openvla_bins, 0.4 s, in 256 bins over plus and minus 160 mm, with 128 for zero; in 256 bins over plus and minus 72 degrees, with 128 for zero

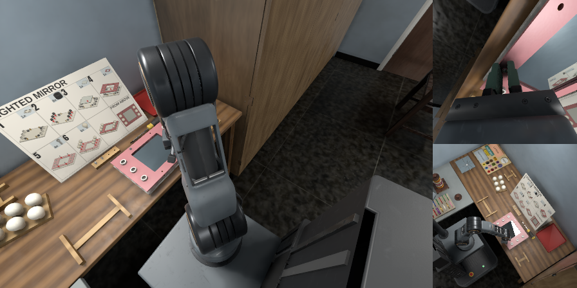R -142 26 761, 0 61 79, -99 13 -10, 14. Base. Head -55 53. Camera 1454, 0 -61 -80

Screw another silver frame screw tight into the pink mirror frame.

128 128 128 128 126 126 0 128 128 128 128 128
